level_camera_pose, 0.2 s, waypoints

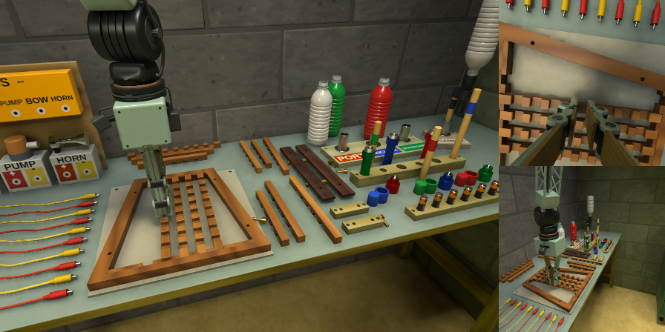R -192 386 509, 0 100 0, -27 0 96, 14. Base. Camera 429, -1 50 87, 100 2 0
R452596377500600500473500596014 B500500500

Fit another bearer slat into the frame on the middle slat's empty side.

R452598377500600500473500596000
